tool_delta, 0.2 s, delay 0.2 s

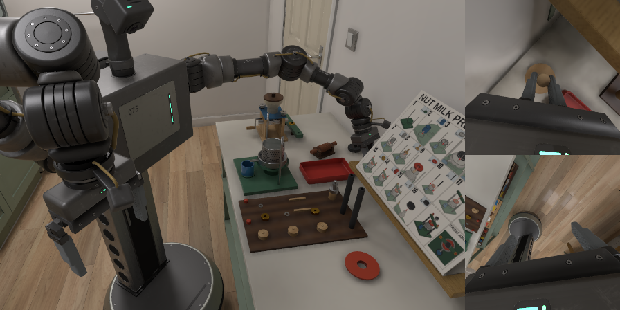R -190 370 323, 0 100 0, -52 0 -86, 110. L 517 705 978, 29 88 -36, -78 0 -63, 22. Base. Camera 768, -1 56 83, 100 2 0

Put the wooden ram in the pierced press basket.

R500500500 L505523451493500514478 B500500500
